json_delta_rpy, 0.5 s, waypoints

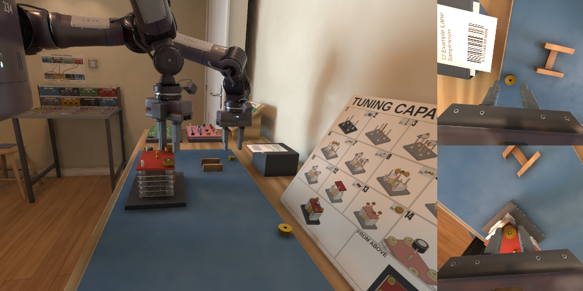R 436 39 965, 0 0 -100, 70 -71 0, 32. L 661 175 912, 0 -1 -100, -100 0 0, 40. Base. Camera 380 -562 1148, 29 91 -29, 96 -29 4

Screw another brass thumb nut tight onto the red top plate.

{"right": {"position": {"x": 0.3, "y": 0.3, "z": 0.6}, "rotation": {"roll": 0.1, "pitch": 0.2, "yaw": 67.2}}, "left": {"position": {"x": -0.1, "y": 0.3, "z": -0.3}}, "base": {"forward": 0.1, "left": -0.1, "turn_left": 0.0}}
